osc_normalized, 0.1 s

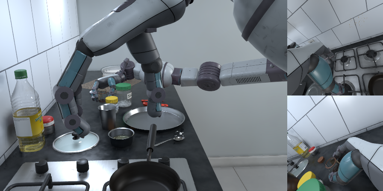R 994 -454 946, 3 88 -47, 100 -3 0, 38, tips 21 27 154, 33 84 155, 9 86 154. L 842 439 1220, 0 0 -100, -92 -38 0, 89, tips 21 -3 153, 30 -113 155, 6 -113 154. Camera 811 789 1358, -1 -95 -31, -100 2 -2

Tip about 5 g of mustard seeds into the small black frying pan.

[0.002, 0.024, 0.109, -0.006, -0.001, 0.008, 0.62, 0.000, 0.000, 0.000, 0.000, 0.000, 0.000, 0.000, 0.000, 0.000, 0.000, 0.001, 0.000, 0.000, 0.000, 0.000, -0.51, 0.000, 0.000, 0.000, 0.000, 0.000, 0.000, 0.000, 0.000, 0.000]
